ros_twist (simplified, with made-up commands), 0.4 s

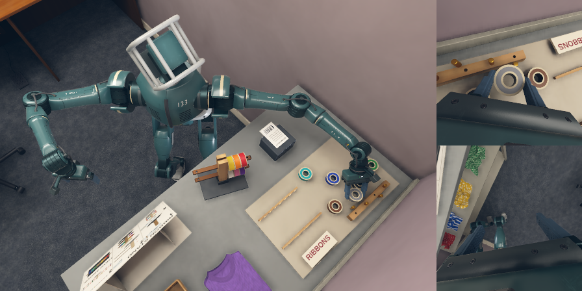R 432 -318 162, 0 0 -100, 0 -100 0, 110. L 397 795 71, 60 14 -79, 22 -97 0, 58. Base. Camera 747 260 1274, -41 -4 -91, -7 100 -1

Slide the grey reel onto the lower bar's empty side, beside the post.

right_twist: {linear: {x: 0.000, y: 0.000, z: 0.000}, angular: {x: 0.00, y: 0.00, z: 0.00}}
right_gripper: {position: 0.110}
left_twist: {linear: {x: 0.076, y: -0.171, z: 0.144}, angular: {x: 0.17, y: -0.49, z: -0.28}}
left_gripper: {position: 0.051}
cmd_vel: {linear: {x: 0.000, y: 0.000}, angular: {z: 0.000}}
